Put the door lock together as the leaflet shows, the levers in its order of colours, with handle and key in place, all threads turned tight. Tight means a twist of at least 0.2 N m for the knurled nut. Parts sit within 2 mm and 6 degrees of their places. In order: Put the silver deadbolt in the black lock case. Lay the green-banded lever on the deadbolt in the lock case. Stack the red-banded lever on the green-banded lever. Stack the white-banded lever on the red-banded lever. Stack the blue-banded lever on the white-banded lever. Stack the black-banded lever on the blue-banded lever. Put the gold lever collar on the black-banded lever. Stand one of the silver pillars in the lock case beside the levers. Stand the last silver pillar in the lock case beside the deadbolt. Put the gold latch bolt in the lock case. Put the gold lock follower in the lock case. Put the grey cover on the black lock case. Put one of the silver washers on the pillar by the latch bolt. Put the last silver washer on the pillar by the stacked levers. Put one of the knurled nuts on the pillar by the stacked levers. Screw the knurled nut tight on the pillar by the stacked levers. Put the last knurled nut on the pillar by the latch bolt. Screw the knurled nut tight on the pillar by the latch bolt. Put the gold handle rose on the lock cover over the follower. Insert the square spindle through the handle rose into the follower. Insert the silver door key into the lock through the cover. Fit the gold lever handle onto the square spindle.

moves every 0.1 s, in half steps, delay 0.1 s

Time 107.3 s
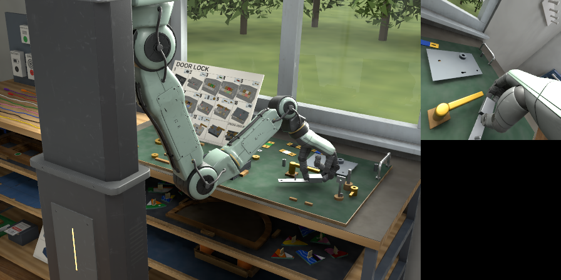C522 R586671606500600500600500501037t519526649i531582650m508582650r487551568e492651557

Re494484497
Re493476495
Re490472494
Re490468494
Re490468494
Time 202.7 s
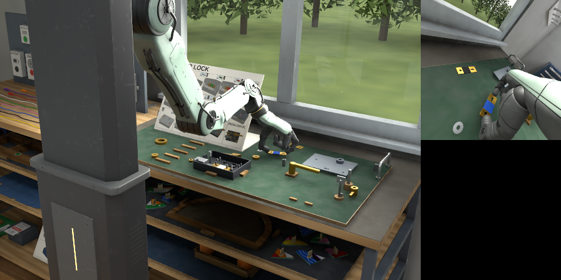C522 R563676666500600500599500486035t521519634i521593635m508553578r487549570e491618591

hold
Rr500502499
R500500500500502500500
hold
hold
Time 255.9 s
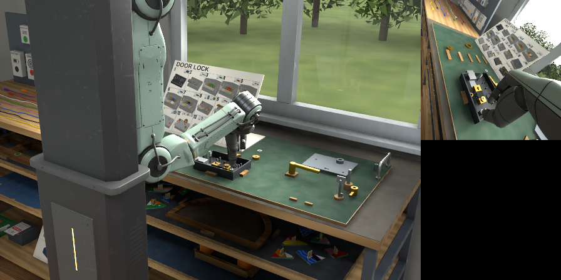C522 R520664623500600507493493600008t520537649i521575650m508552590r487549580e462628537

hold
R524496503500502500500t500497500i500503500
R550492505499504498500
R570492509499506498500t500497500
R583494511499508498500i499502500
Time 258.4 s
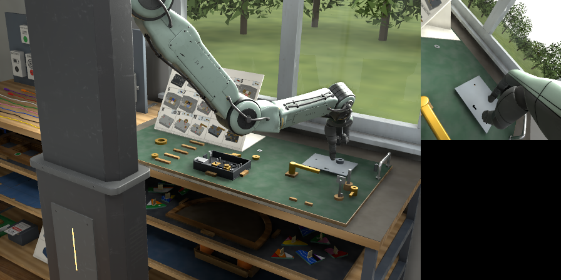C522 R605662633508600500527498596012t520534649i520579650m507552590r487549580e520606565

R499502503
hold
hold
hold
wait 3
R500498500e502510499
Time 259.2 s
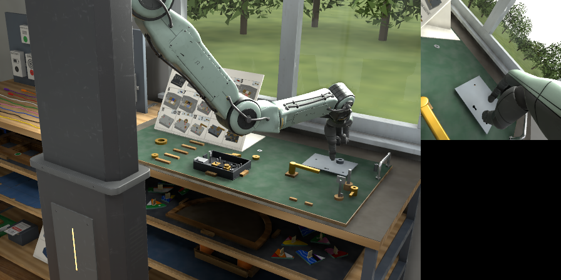C522 R605662634508600500527498596012t520534649i520579650m507552590r487549580e520606565

Re503518501
Re503520501
Re503518501
Re503520501
Re503524501
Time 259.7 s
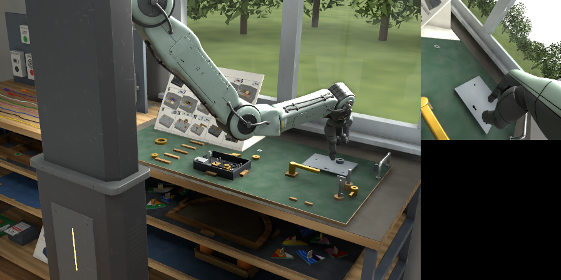C522 R605662634508600500527498596012t520534649i520579650m507552590r487549580e520610565

Re504528503
Re505530502
Re505530502
R500498500e506530503
Re508532503
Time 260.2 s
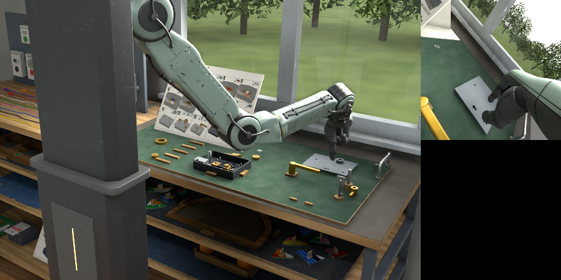C522 R605662634508600500527498596012t520534649i520579650m507552590r487549580e521618566

Re508534503
Re509534504
Re509532504
Re509530504
Re511528503
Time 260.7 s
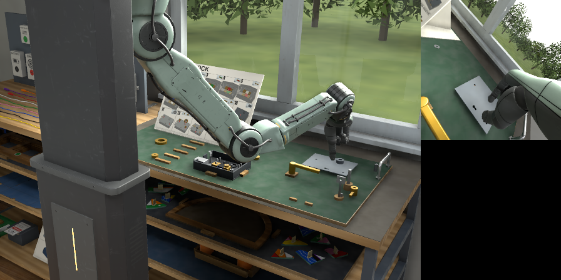C522 R605662634508600500527498596012t520534649i520579650m507552590r487549580e522628567

Re512528505
Re512528505
Re512528505
Re512528505
Re512528505
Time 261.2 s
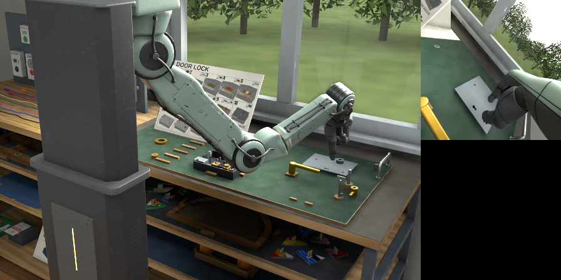C522 R605662634508600500527498596012t520534649i520579650m507552590r487549580e525636568

Re512526505
Re512524505
Re512524505
Re514524506
Re514526506
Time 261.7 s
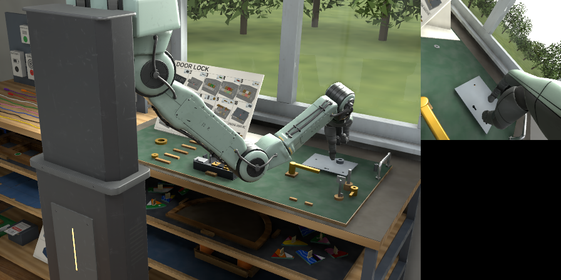C522 R605662634508600500527498596012t520534649i520579650m507552590r487549580e528643569

Re514526506
Re514524506
R500500500e514522506
Re513520507
Re512516505
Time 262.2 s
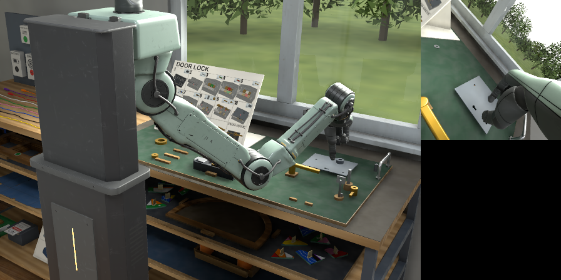C522 R605662634508600500527498596012t520534649i520579650m507552590r487549580e531650571

R500502500e509512504
Re506510503
Re506510503
hold
Re504506503
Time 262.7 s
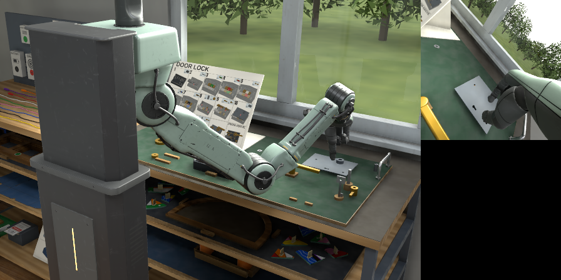C522 R605662634508600500527498596012t520534649i520579650m507552590r487549580e534654572

hold
hold
hold
hold
R527504504500504500500
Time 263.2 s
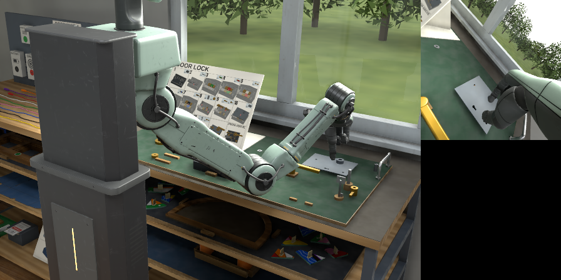C522 R605662634508600500527498596012t520534649i520579650m507552590r487549580e534655572

R558504508500508500500
R583504511497510499500
R592506513496512497500
R590508512498512496500
R582508509500512496500
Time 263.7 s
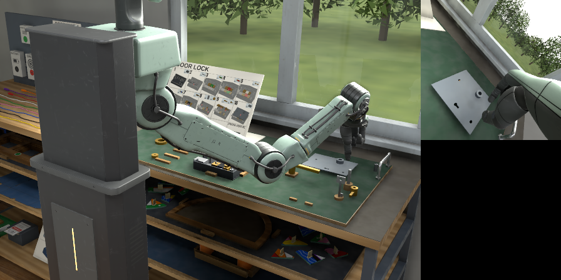C522 R621663636507600498534500594013t520534649i520579650m507552590r487549580e542644574

R574508508500510496500
R565508509500508496500
R556510507500508496500
R546514505
R531512504501504497500
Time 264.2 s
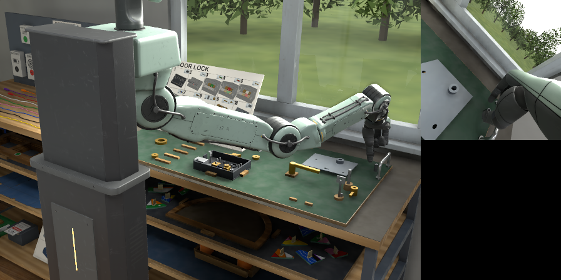C522 R640666638508600496542500591013t520534649i520579650m507552590r487549580e550626577

R514506502
R504502500
R500500500499500498500
R500500500
hold
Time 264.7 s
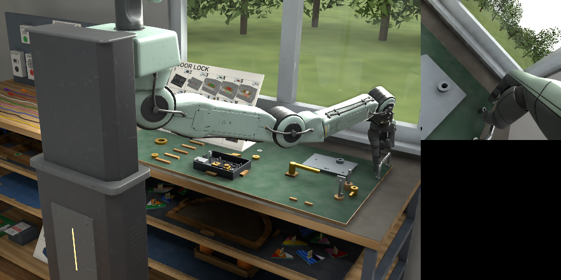C522 R644668639509600496544500590013t520534649i520579650m507552590r487549580e552620577

R500506500
R499520498
R498530496
R501528497
R502520499
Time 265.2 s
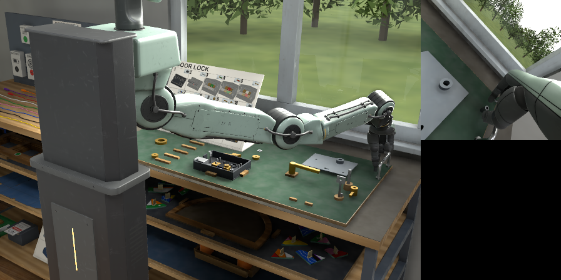C522 R644671639509599495543500590013t520534649i520579650m507552590r487549580e552621577

hold
hold
hold
hold
Rt500504500i501496500
Rt500505500i501494500
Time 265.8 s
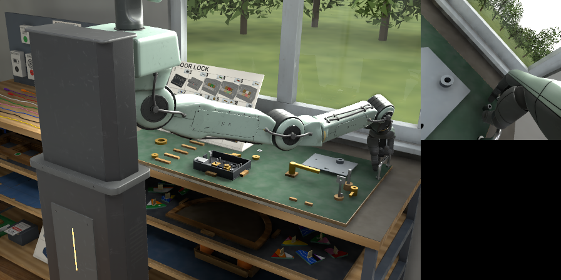C522 R644674638509599496543500590012t520534649i520579650m507552590r487549580e552622577

Rt500505500i501494500
Rt499505500i500494500
Ri500494500
Rt500504500i501494500
Rt500505500i501493500
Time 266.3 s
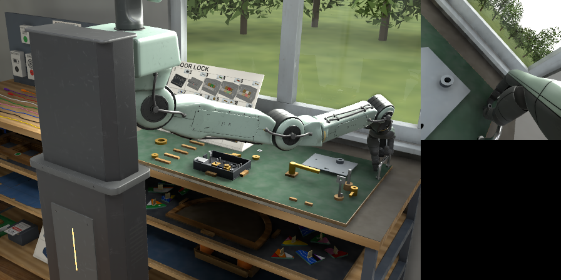C522 R644674638509599496543500590001t519541649i521570651m507552590r487549580e552622577

Rt501504499i501495499m500500499
Rt501509497i501491496m501500497r500500497
Rt502513495i502487494m501500496r500500496
R500498500m500500496
R498492501t501514496i502486496m500500496r500500497
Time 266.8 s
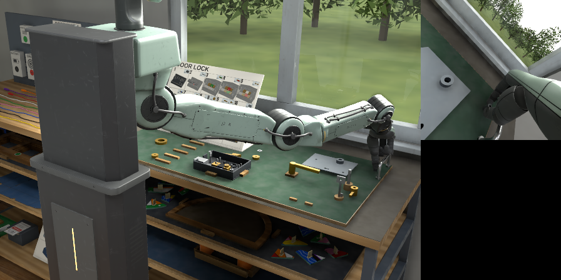C522 R644674638509599496543500590000t520542648i522568650m508552586r487549576e552622577

R498486501t501513496m500500496r500500497
R500484500m500500496r500500497
R500482500m500500496r500500497
R500478500m500500496r500501497
R500480500
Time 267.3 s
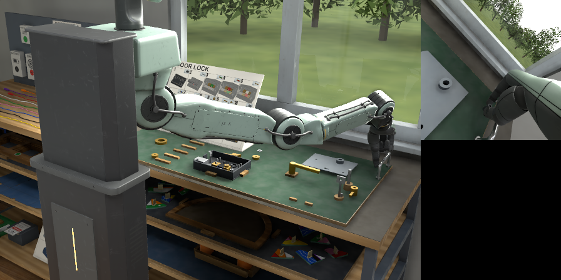C522 R644670638509599496543500590000t519543648i522568651m508552580r487549572e552621577

Rm500501497r500501497
hold
hold
R480484501m500501498r500502498
R461468503500498500500
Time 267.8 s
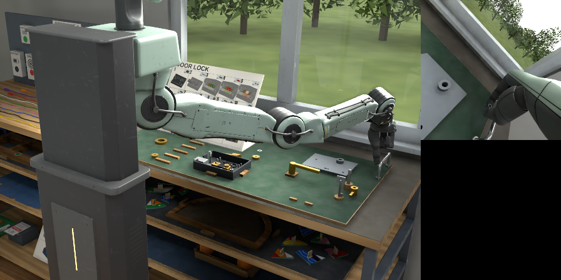C522 R644668638509599496544500590000t519543648i522568651m508554577r487550569e552621577

R445470504502496499500
R437478506
R430484505501496502500
R421486505501494502500
R417488505
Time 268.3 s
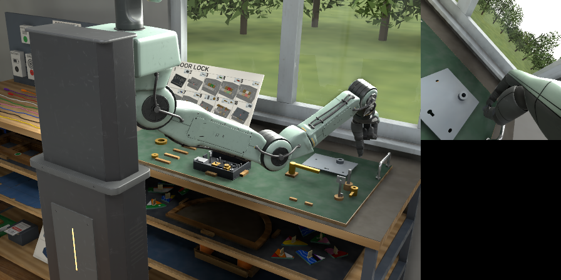C522 R628661640511599498541498591000t519543648i522568651m508554575r487552567e545638577

R424490506499496503500
R442492506499496503500
R470498502
hold
hold
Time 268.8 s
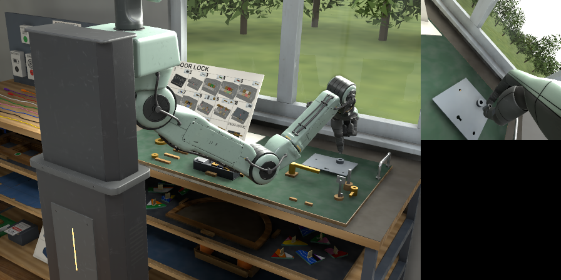C522 R613659641510599498538498592000t519543648i522568651m508554575r487552567e537649577

hold
hold
hold
R500498500
hold
hold
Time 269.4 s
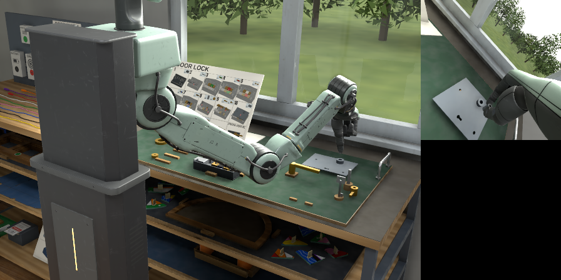C522 R613659641510600498538498592000t519543648i522568651m508554575r487552567e537648577

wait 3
R500502500e494496497
Re490488494
Re488482495
Re489482492
Re487482493
